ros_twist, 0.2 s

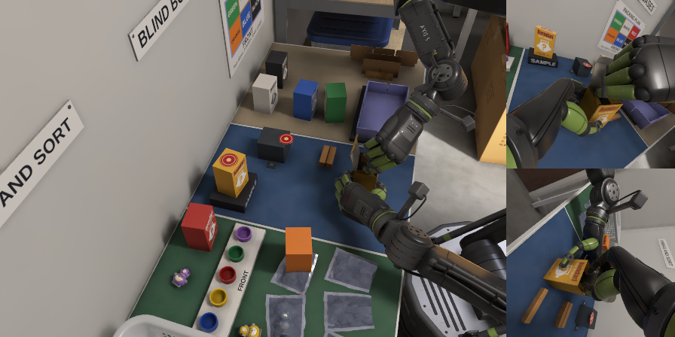R 469 -49 97, 55 -27 -79, 45 89 1, 10, tips 15 29 124, 15 65 125, 6 43 71, -10 40 63, -21 40 57. L 476 -39 45, -38 -80 -46, -87 48 -12, 47, tips 15 -15 125, 21 -78 125, 4 -77 126, -12 -75 122, -27 -74 109. Base. Camera 731 529 789, -1 -66 -75, -99 10 -7

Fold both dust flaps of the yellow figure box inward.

right_twist: {linear: {x: 0.000, y: 0.000, z: 0.000}, angular: {x: 0.00, y: 0.00, z: 0.00}}
right_gripper: {position: 0.011}
right_thumb: {thumb_x: 0.000, thumb_y: 0.000, thumb_z: 0.000}
right_index: {index_x: 0.000, index_y: 0.000, index_z: 0.000}
right_middle: {middle_x: 0.004, middle_y: 0.000, middle_z: 0.006}
right_ring: {ring_x: 0.000, ring_y: 0.000, ring_z: 0.000}
right_little: {little_x: -0.002, little_y: -0.005, little_z: 0.006}
left_twist: {linear: {x: 0.000, y: 0.000, z: 0.000}, angular: {x: 0.00, y: 0.00, z: 0.00}}
left_gripper: {position: 0.033}
left_thumb: {thumb_x: 0.000, thumb_y: 0.000, thumb_z: 0.000}
left_index: {index_x: 0.000, index_y: 0.000, index_z: 0.000}
left_middle: {middle_x: 0.000, middle_y: 0.000, middle_z: 0.000}
left_ring: {ring_x: 0.000, ring_y: 0.000, ring_z: 0.000}
left_little: {little_x: 0.000, little_y: 0.000, little_z: 0.000}
cmd_vel: {linear: {x: 0.000, y: 0.000}, angular: {z: 0.00}}
